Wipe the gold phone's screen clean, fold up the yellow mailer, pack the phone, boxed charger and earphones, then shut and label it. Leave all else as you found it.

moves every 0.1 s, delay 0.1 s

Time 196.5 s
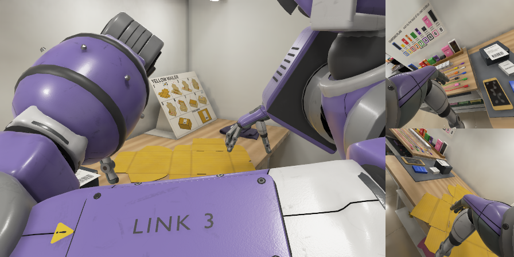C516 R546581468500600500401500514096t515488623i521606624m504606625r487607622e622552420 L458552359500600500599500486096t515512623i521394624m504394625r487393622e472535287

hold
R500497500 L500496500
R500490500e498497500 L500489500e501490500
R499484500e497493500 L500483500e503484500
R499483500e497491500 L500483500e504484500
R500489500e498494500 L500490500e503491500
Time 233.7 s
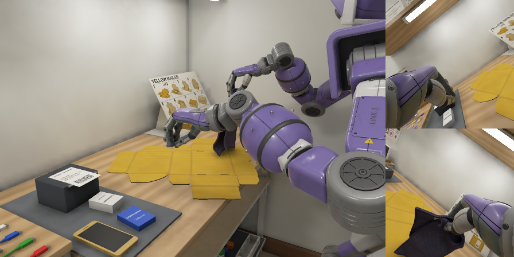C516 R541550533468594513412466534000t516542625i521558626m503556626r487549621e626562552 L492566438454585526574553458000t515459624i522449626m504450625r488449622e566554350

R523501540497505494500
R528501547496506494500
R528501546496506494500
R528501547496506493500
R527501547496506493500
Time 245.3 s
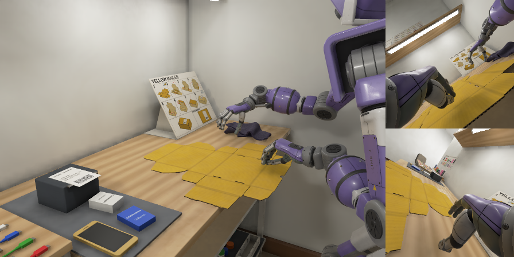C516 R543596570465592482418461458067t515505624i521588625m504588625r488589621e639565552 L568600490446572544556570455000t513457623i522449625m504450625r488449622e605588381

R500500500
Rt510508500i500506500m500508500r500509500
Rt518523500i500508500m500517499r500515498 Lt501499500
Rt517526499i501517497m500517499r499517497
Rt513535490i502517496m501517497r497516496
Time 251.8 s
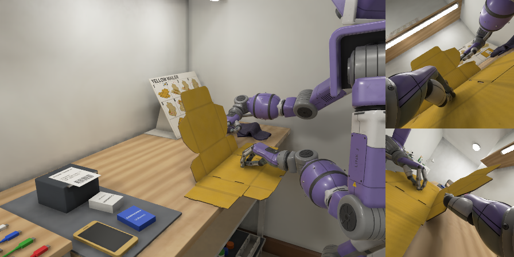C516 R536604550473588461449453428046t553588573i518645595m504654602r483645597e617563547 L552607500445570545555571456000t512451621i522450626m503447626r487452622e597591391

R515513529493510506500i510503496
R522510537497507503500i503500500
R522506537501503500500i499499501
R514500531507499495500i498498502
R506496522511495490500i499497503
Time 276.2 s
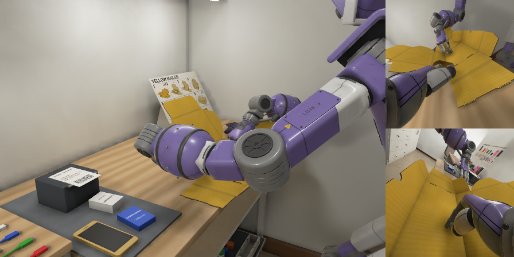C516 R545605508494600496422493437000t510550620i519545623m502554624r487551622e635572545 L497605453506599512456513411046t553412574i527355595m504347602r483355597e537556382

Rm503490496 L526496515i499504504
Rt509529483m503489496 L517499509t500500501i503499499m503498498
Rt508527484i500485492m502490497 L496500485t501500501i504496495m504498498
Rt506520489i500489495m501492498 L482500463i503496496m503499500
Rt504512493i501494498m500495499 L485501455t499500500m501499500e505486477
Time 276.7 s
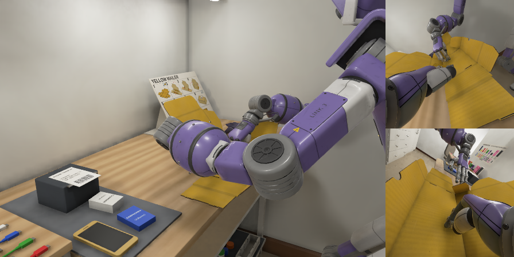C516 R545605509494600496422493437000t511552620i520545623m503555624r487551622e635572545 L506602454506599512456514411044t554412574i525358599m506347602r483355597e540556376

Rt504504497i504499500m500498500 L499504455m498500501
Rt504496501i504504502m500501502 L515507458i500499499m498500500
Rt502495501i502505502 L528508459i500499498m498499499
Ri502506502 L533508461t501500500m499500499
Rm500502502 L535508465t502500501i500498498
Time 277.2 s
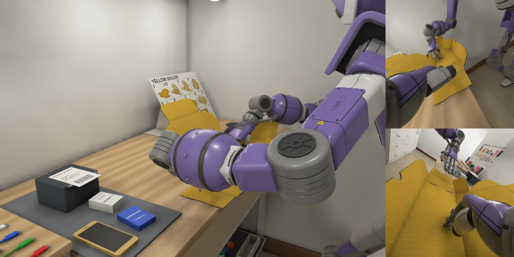C516 R545605508494600497422493437000t512547621i522544623m503554624r487551622e635571545 L510604430506599513456514411045t553411574i527356597m505346602r483355597e548547359

L539507468i501497495m500501500e516454468
Rt501498500 L543507474t499500499i501497496
Ri502506502 L545508481i500501501
L543511492
Ri503506502 L536517511
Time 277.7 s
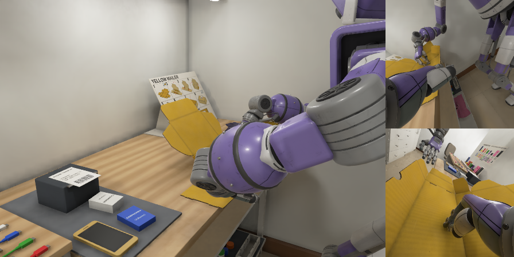C516 R545606508494600497422493437000t511546620i523544623m503554624r487551622e635571545 L532608415506599513456514411046t553411574i527354594m505347602r483355597e556522344

L521514525t501500501
L500499527
Rt500498500 L483485524
Ri503507502 L480481524r499500500
L482482526t499500499
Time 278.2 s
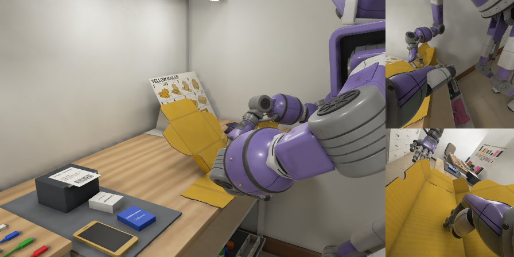C516 R545606508494600497422493437000t511546620i523544623m503554624r487551622e635571545 L539609425506599512456514411045t554411574i527356596m505347602r483355598e557530345

L485484529r497498498
L490488532r496496496
L496494534t501500501m499499500r496496495
L496499524m497498498r500500499
L489501497m497497497r502499499
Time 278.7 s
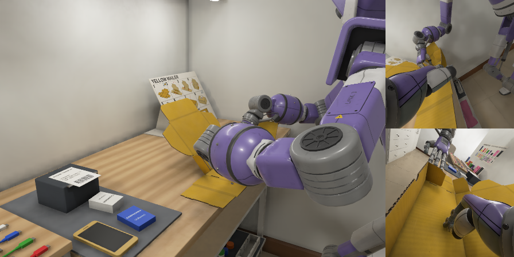C516 R545606508494600497422493437000t511546620i523544623m503554624r487551622e635571545 L533602440506599512456514411044t553411573i527357597m505348604r480353595e553545353

L481500473t499500500i500499499m498498498
L478500463m500497497
L481500469m502500499r500500499
L490500485m502501501r500501501
L496500496t501501500m501502502r500502502
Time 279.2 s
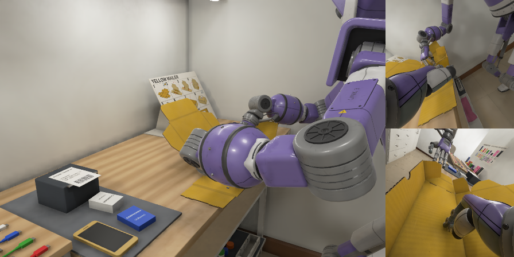C516 R545606508494600497422493437000t511546620i523544623m503554624r487551622e635571545 L524602429507599513456515411046t553411574i527356596m503345600r482353595e554540350

Rm500502503 Lt502500500i500501500
hold
Rm500501502 Lt499500499
Rt500498500
L500501501
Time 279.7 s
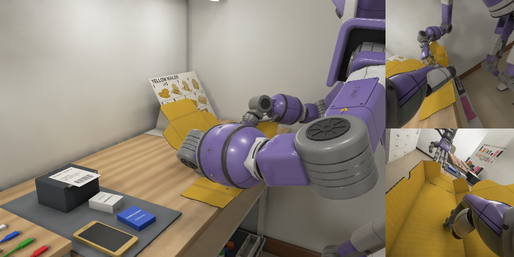C516 R545606508494600497422493437000t511546620i523544623m503554624r487551622e635571545 L524601428506599513456514411045t553412574i527357596m504347602r482355597e554540350

Ri504508502
Rt499498501 L500501501t501500501
L500501501
hold
L500501500
L512509489501499499500e505482489
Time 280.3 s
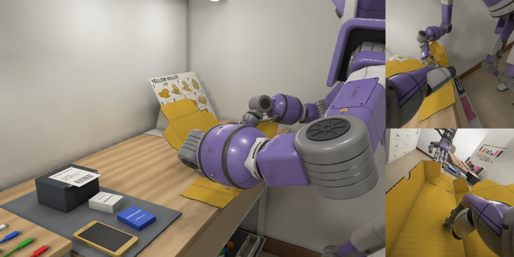C516 R545606508494600497422493437000t511545620i523544623m503554624r487551622e635571545 L524602428506599513456514411045t553412574i527357596m504347602r482355597e554540350

L528518476503497498500
Ri503508503 L535527471505495498500
L532533475506496498500
L520542486507498497500t501500501
Ri503507502m500500501 L508550497507499496500t501500500
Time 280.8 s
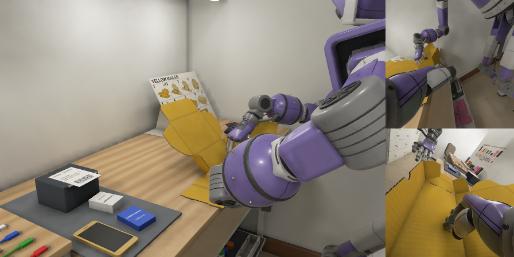C516 R545605509494600497422493437000t511545620i523545624m503554624r487551622e635572545 L539614417508597521462522410045t553412574i527357596m504347602r482355597e557526343

Rt500499500i503506502 L500549506506500497500t499500499
L493539512505500498500e507549519
Rt500500501i502506502 L486520516
L481500517499500500500
Ri502505502m500500501 L487484512497500501500t500500501
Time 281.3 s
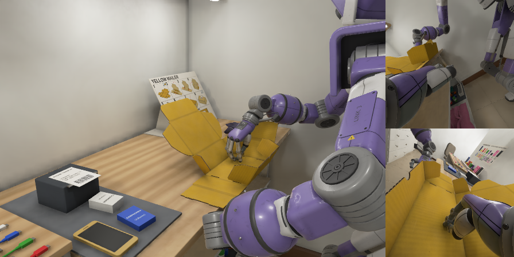C516 R545605508494600497422493437000t511545620i524545624m503554624r487551622e635572546 L536633422512595530463533413045t553412573i527357596m504347602r482355597e563552350

L494472505496500502500t501500501
Rm501499501 L499465501495500501500
L500464501493501498500t500500499r501501501
Rt500501500i501505502 L502464503491502494500
L504464506489502489500
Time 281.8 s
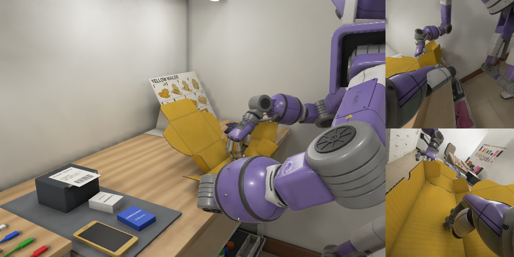C516 R545605509494600497422493437000t511545621i524545624m504554624r487551622e635572546 L534617424513597520462523410045t553412574i527357596m504347602r483356598e559542347

L506468510488502484500r499498498
L507472513489503482500t500500501r499496495
L508476516490503480500t501500501r498493492
L509479520490503479500r498492489
L512485525491502480500t499500500r499491488
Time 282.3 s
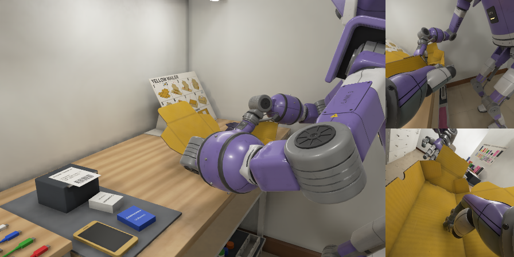C516 R545605508494600497422493437000t511545621i523545624m504553624r487551622e635572546 L539600429543590498464515408045t553412574i527357596m504347602r481355598e552543353

L514492528492502483500t499500500r501495493
L515499530494503489500m501499498r503495493e489519528
L514505528496503495500m501497497r503496493
Ri501504502m500500501 L503504506500501501500t501500500m501498498r504496493
L490499481505499505500m500500501r502496493
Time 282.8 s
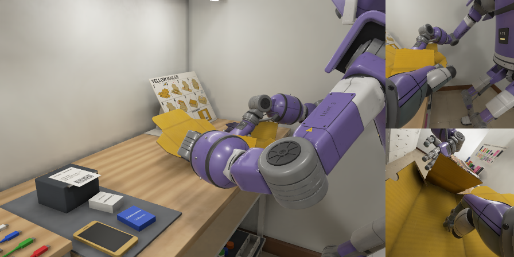C516 R545605508494600497422493437000t511545621i523545624m504553624r487551622e635571545 L546598441560579486464512408045t553412574i527357596m505345601r484351592e546554367

L482501467508498510500r499496493
Rt500500499i501503501 L482508467508498514500t500500499r496496493
L482512469508498516500m500500499r493497494
L481514470509498517500t499500500m500499498r496501501
L481516471510498517500m500498497r500503505
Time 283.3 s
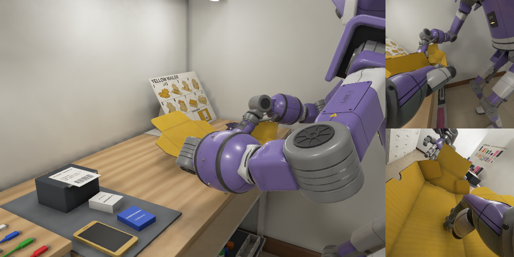C516 R545605508494600496422493437000t511544620i523546624m504553624r487551622e635571545 L537601425540591501464516408045t553412573i527357596m505347603r480348587e551543353

L481517471510498518500t500500501m500496495r502503505
Rt500501500i500503501 L487512480506499513500t501500501r502502503
L494505492502500506500r501502503
Lt500500499m500499499
Lr501502502
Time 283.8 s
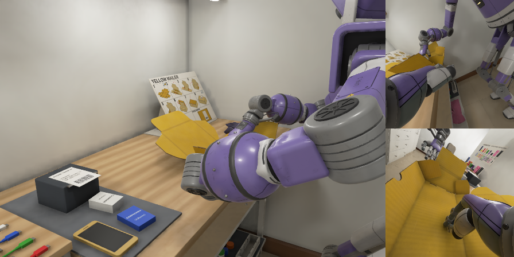C516 R545605508494600496422493437000t511544620i523546624m504553624r487551622e635571545 L530607415519597513462519409046t554412575i527357596m505344600r482353595e556532346

L498500501t503504503i499508509m500511511r503514514
L483494503501502501500t508519521i495549529m499557526r506547526e496508505
L464487504503504504500t498537538i495556527m499559523r505548522e491518512
L454484504504506505500t470551543e487524519
L453483505503506505500t454546530i499521502r500514501
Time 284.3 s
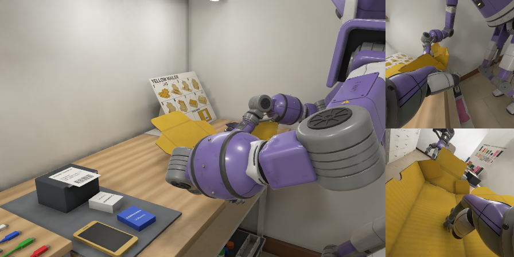C516 R545605508494600496422493437000t511544620i523546624m504553624r487551622e635572545 L520603416516598515458520412020t558437602i522405625m504399626r488399621e554536348

Ri500502501 L458476507502505505500t463529514i499513500m500508500r500511500
L468469509501503504500i500513500m500511499r500512500
L481460511499501504500i500512501m500512500r500512500
L495454512498500503500i500505500m500512500r500512500
L503452514497499502500i500505500m500512500r500512500
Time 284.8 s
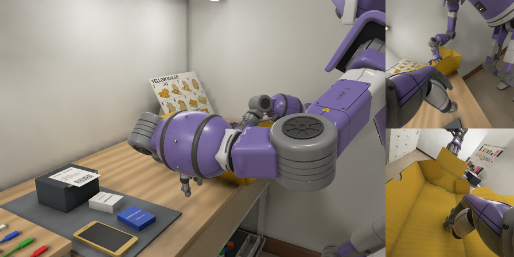C516 R545605508494600496422493437000t511544621i522546624m504553624r487551622e635571545 L503586421509598516451518415038t515475625i521428626m504417625r488418621e546541358

L504453518497498501500m500512500r500511500
L504460528497499501500t500494498i500505499m500500499
L505471538497500502500t500501500i500501500m500501500r500501500
L505483547497500502500t500501500i500501500m500501500r500501500e481506527
L505494551497501502500t501491498i500506499m500506499
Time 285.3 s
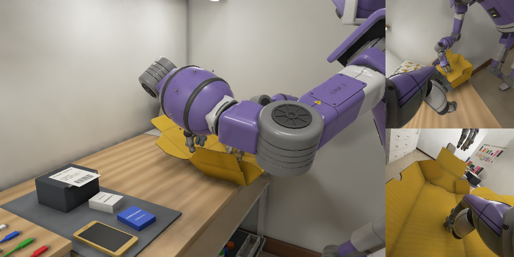C516 R545605508494600496422493437000t511544621i522546624m504553624r487551622e635571545 L506564435505599510451511413029t515473624i521432625m504426625r488430621e540538362

L505498553496501502500t500501500i500499500m500501500r500501500
Rt500501500 L505500553496501502500m500503500
L505501553496501502500
L505503553496501503500
Rt500501500m500501501 L503509542498501502500
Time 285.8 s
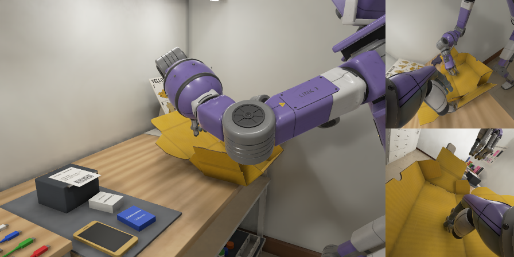C516 R545605508494600496422493437000t511544621i522546624m504553624r487551622e635572545 L509564463502600501449502414028t515475624i521431625m504431625r488431621e529542384

L502517532
L499524520500500501500
Rt500500499 L498529512
L499532507
L499532506
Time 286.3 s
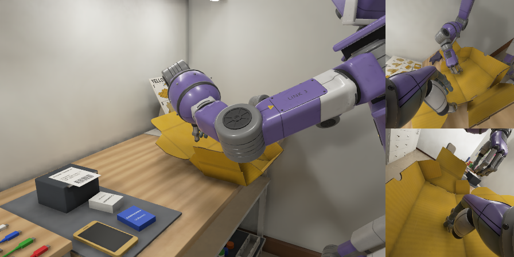C516 R545605508494600496422493437000t511544621i522546624m504553624r487551622e635572545 L509575476500600500449500414029t515475624i521431625m504431625r488431621e528546397

L498521504
hold
Ri500502501 L499502500
Rt500501500 L499501500
L499501501
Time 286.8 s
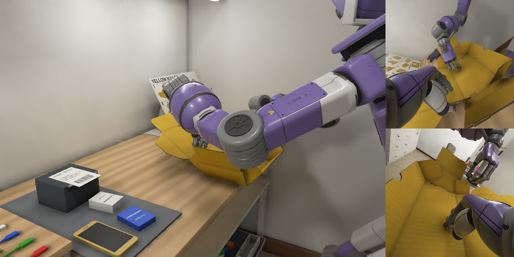C516 R545605508494600496422493437000t510544620i522546624m504553624r487551622e635572545 L509582477500600500449500414029t515475624i521431625m504431625r488431621e529550397

L499508501
L499517501
L498522501e503505499
L498521501
Rm500500501 L499514501
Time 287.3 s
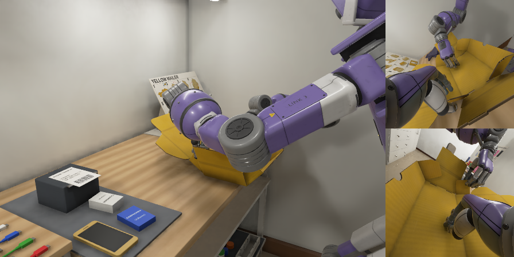C516 R545605508494600496422493437000t510544620i522546624m504553624r487551622e635572545 L509589478500600500449500414029t515475624i521431625m504431625r488431621e530552397

Rt501501500 L499507501
Ri500502501
hold
Lt500499500i500501500m500501500r500501500
L500500502t500496500i500504500m500504500r500505500
L501501503
L501501503t500496500i500504500m500504500r500505500
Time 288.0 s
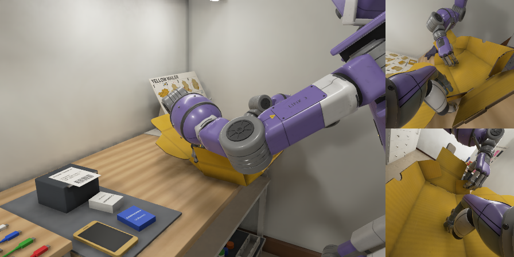C516 R545605508494600496422493437000t510543621i522546624m503553624r487551622e635572545 L509591478500600500449500414026t515474624i521432625m504433625r488432621e531553397

L501501503t500497500i500505500m500504500r500505500
L501500503t500497500m500504500r500505500
L501500504t500497500i500505500m500504500r500505500
L500501504t500497500i500505500m500504500r500505500
L500501503t500497500i500505500m500504500r500505500
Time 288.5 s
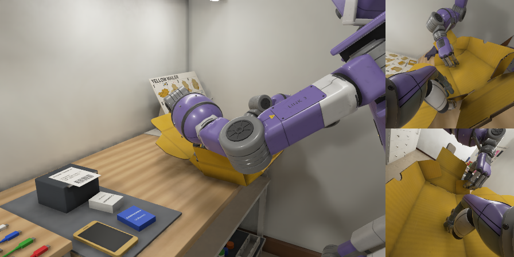C516 R545605508494600496422493437000t510543621i522546624m503553624r487551622e635572545 L510591479500600500449500414014t515469624i521439625m504439625r488440622e531553398

L501501503t499496500i500505500m500504500r500505500
L501501504i500505500m500505500r500505500
L501501504t500496500i500505500m500505500r500504500
L501501503t500501500i500504500m500505500r500501500
Rm500500501 L506501499t501489497i499506498m500502499r500502499
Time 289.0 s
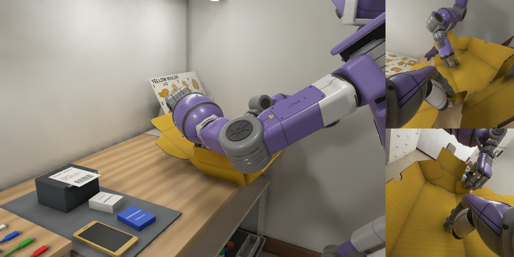C516 R545605508494600496422493437000t510543621i522546624m503553624r487551622e635572545 L511591481500600500449500414003t515465624i521447626m504446625r487447622e531553399

L512501494t503475489i499513493m501505496r501504498
Ri501502501 L516502491t505463480i498519488m501508494r501505498
L516504490i498520489m501509495r501506497
L516506490t505465481i497521489
L515508490t506466482
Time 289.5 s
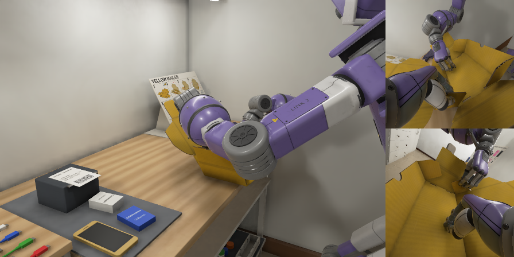C516 R545605508494600496422493437000t510543621i522545624m504553624r487551622e635572545 L517592478499600500449500414000t514461623i521449625m504448623r488448621e533555394

L510507493i498522488r501505498
hold
hold
hold
L505506497
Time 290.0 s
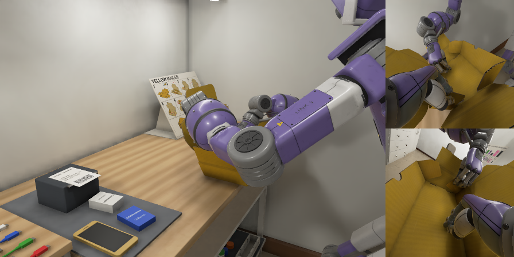C516 R545605508494600496422493437000t510543621i522545624m504553624r487551622e635572545 L521594476499600501449500414000t514461623i521449625m505449623r488448621e535556390

L508511495
L506513496
L503513497
L500514499
L499515500
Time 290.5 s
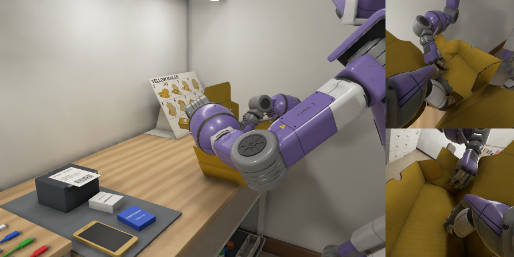C516 R545605508494600496422493437000t510543621i522545624m504553624r487551622e635572545 L524597474499600501449500414000t514461623i521449625m505449623r488449621e536558388

L497512500
L497512499t505465480i497521489r500503499
hold
hold
R505491500t500497501i501506502m500504502r500504501
R507469499t500478504i503523505m499516504r499516503
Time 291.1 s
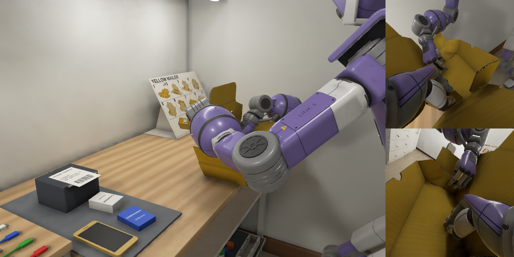C516 R545605508494600497422493437000t510543621i522545624m504553624r487551622e635572545 L525598474499600501449501414000t515460623i522449625m505449623r487449621e537558388

R504452498t498459503i502543504m499534503r499536502
R504449498t501457501i501545501m500536500r500537500
R506450501500497499500t502470498i499530498r501525498
R509453507500494499500t503486498i497514496m501514497r501513498
R513456515499490500500i497505498r501508498
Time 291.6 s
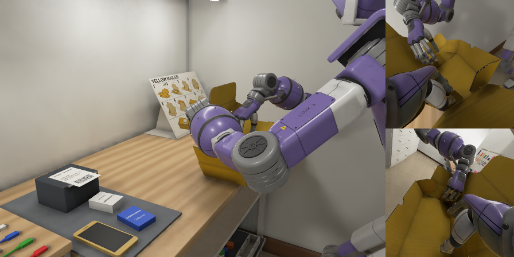C516 R549582508496600497423495436079t511499624i524593628m503592627r487591623e631565551 L525598474499600501449501414000t515460623i522449625m505449623r487449621e537558388

R516459522499487500500t502499501
R519469531499491499500
R522481537499497500500t501501501
R525493541499503500500t501501500
R525502543499508501500
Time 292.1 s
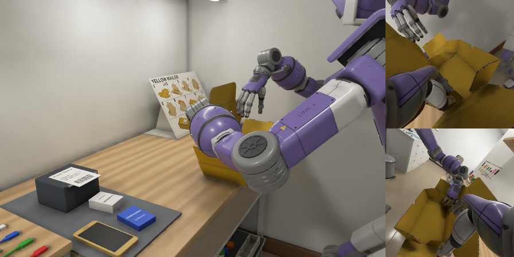C516 R559563521495600496434494426089t514494624i521598626m504598625r488599622e636554560 L525598474499600501449501414000t515460623i522449625m505449623r487449621e537558388

R520513541499509501500
R512522535499506500500t501500501
R498524526
R485521519500501499500
R478512515t500501500
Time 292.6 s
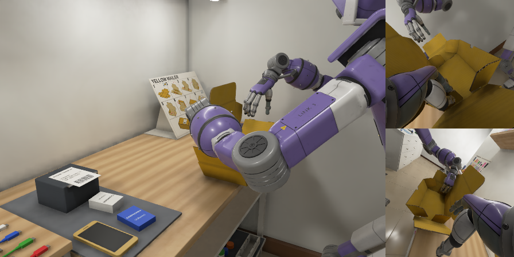C516 R568570540493600494426491434089t515494624i521598626m504598625r488599621e655551562 L525598474499600501449501414000t515460623i522449625m505449623r487449621e537558388

R481503513
R506496505500500501500r499500500
R531491498499498502500 Lt505466481r501504498
R536487500497493504500
R528487507494488505500
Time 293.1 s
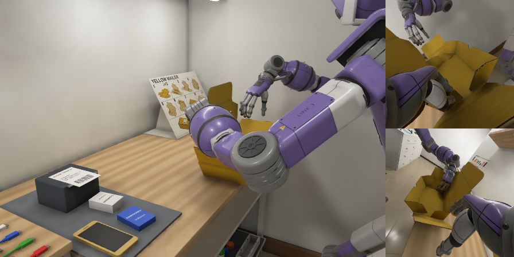C516 R568571544492599493427490433088t515496625i521598626m504598625r487599621e656550562 L524598475499600501449501414000t516460623i522448625m505449623r488449621e537558388

R527495517492486505500
R530506523492486506500
R528522522492489506500
R521537517492492505500
R510547508493496504500
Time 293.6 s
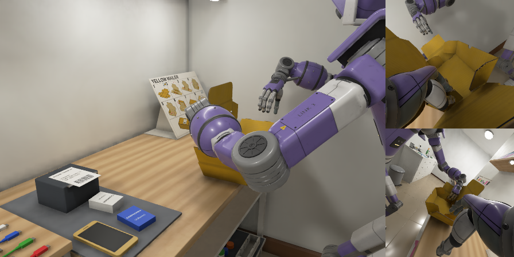C516 R584571552484596478445473421088t515495624i521598626m504598625r487599621e668548560 L524598475499600501449501414000t516460623i522448625m505449623r488449621e537558388

R500549500494499503500
R497533497496500502500
R498511499
hold
hold
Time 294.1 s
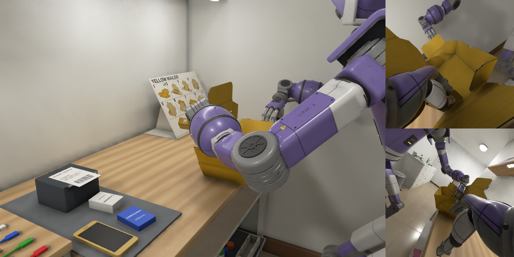C516 R586589553479593468450462422088t515495624i521598626m504598625r487599621e668557554 L524598475499600501449501414000t516460623i522448625m505449623r488449621e537558388

R486494496502497498500
R475487490504495497500
R474484482
R480484475502499499500
R483487471
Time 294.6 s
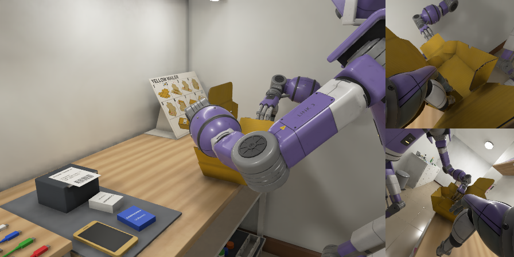C516 R579585549483594471453467418088t515495624i521598626m504598625r487599621e661558556 L524598475499600501449501414000t516460623i522448625m505449623r488449621e537558388

R483490469499501500500
R485495470496504502500
R489500471494508504500
R496503473493513505500
R502504478493516505500m501501500
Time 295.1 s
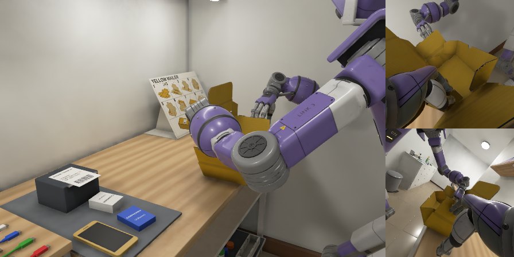C516 R571580532479593469449463423087t515495624i521598626m503598625r487599621e660562554 L524598475499600501449501414000t516460623i522448625m505449623r488449621e537558388

R505505481491516504500i500501499
R506506483488515502500i501502499
R506506483487515500500i501504499
R506506482487515499500
R506506482487514501500i502505499
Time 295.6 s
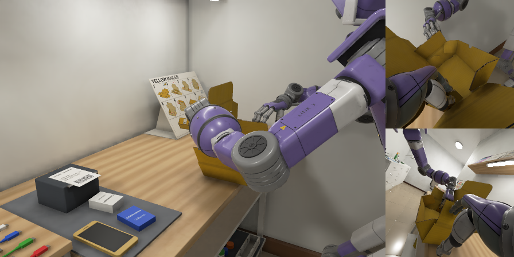C516 R573582522464585461431448449086t515495624i520595626m504598625r487599621e676567543 L524598475499600501449501414000t516460623i522449625m505449623r488449621e537558388

R506507483488514503500
R505507483489514505500i502504499
R504507483490514506500
R503507484490515506500i502501500
R502507485491516505500i502499501
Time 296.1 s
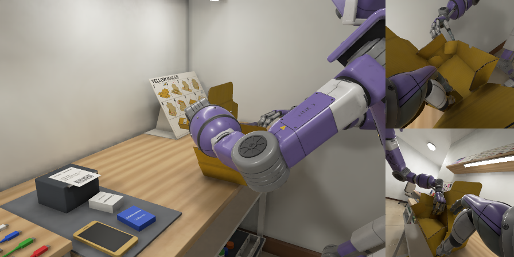C516 R576584512447572455426435483089t515495624i521601624m504598625r487599621e689572523 L524598475499600501449501414000t516460623i522448625m505449623r488449621e537558388

R499507486493517504500i502498501
R496506487495517503500i501496501
R491504492496514501500
R486503498496509500500i501496501
R481502504498505500500
